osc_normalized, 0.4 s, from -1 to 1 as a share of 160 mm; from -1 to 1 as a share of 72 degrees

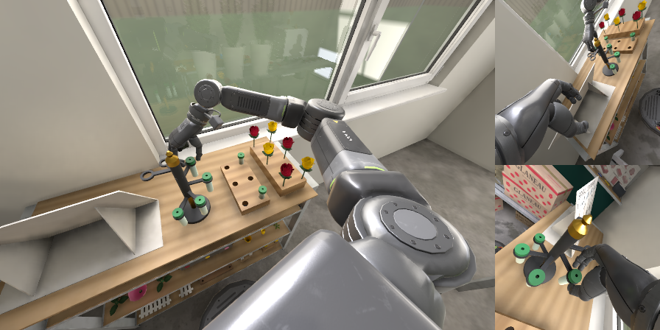R 483 -114 205, 0 1 -100, 17 99 1, 35, tips 15 21 124, 23 71 125, 6 71 125, -10 42 58, -22 41 52. L 313 298 402, 0 0 -100, -71 71 0, 46, tips 15 -16 124, 24 -77 125, 6 -78 125, -10 -40 66, -21 -39 59. Base. Head -35 47. Camera 57 -45 589, 56 -40 -73, -58 -82 0

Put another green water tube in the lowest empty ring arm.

[0.003, -0.004, 0.042, 0.000, 0.000, 0.000, 0.15, 0.000, 0.006, 0.005, 0.000, 0.000, 0.000, 0.000, -0.010, 0.000, 0.001, -0.001, 0.018, 0.002, -0.006, 0.022, 0.002, -0.001, 0.000, 0.000, 0.000, 0.000, 0.03, 0.000, 0.000, 0.000, 0.000, 0.000, 0.000, 0.000, 0.000, 0.000, 0.000, 0.000, 0.000, 0.000, 0.000, 0.000, 0.000, 0.000, 0.000, 0.000, 0.000]
